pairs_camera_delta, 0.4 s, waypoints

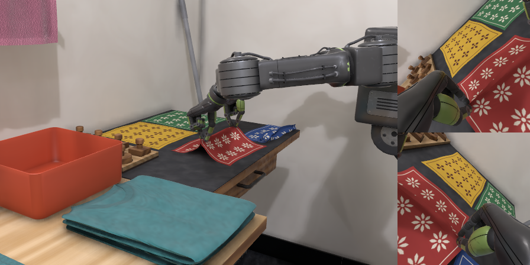R 123 -31 1516, -3 96 26, -91 -13 38, 0, tips 14 38 124, 17 51 124, 7 45 63, -10 43 56, -22 42 51. L 14 15 1344, -1 96 27, 79 18 -59, 0, tips 16 -37 124, 17 -51 124, 7 -45 63, -10 -43 56, -22 -42 51. Base. Camera 1201, 2 -96 -27

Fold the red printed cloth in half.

R: position x=-7 y=-33 z=-5 rotation rx=+0.1 ry=+0.0 rz=+0.2 thumb thumb_x=+3 thumb_y=+16 thumb_z=-6 index index_x=+2 index_y=-12 index_z=-5 middle middle_x=+0 middle_y=+0 middle_z=+0 ring ring_x=+0 ring_y=+0 ring_z=+0 little little_x=+1 little_y=-1 little_z=+0 | L: position x=-5 y=-32 z=-6 rotation rx=-0.1 ry=-0.2 rz=+0.4 thumb thumb_x=+1 thumb_y=-15 thumb_z=-5 index index_x=+2 index_y=+13 index_z=-6 middle middle_x=+0 middle_y=+0 middle_z=+0 ring ring_x=+0 ring_y=+0 ring_z=+0 little little_x=+0 little_y=+0 little_z=+0 | base forward=+0 left=+0 turn_left=+0.0
